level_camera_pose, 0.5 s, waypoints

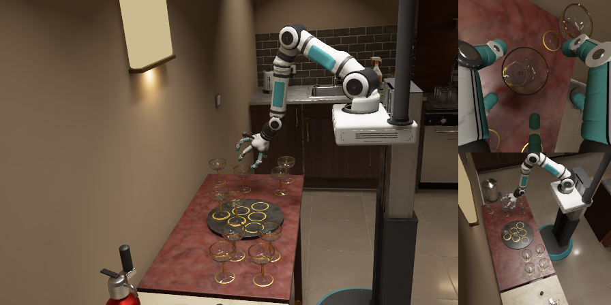R 34 766 1978, -59 77 26, 61 20 77, 112, tips 0 -64 147, 61 -20 147, 38 52 147, -37 52 147, -60 -20 147. Camera 954, -3 35 94, 100 8 0
R508691744441577526561520577112t500500500i500500500m500500500r500500500l500500500

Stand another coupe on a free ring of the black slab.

R505712745441576527561519577112
